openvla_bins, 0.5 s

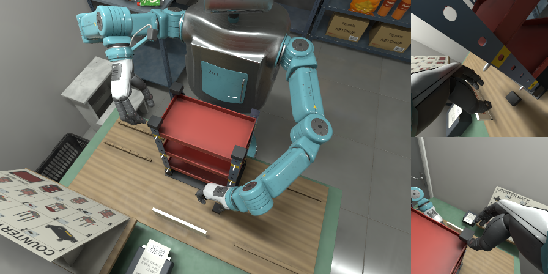R -160 -68 655, 40 61 68, -35 79 -50, 43, tips 15 18 124, 24 76 126, 6 76 125. L 24 217 810, -10 62 78, 88 43 -23, 42, tips 14 -18 125, 24 -76 125, 6 -75 125. Base. Camera 1785, -1 -51 -86

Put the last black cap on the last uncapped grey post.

128 128 128 128 128 128 114 128 128 128 128 128 128 128 128 128 142 146 177 152 137 107 112 128 128 128 128 128 128 128 128 128 128 128 128
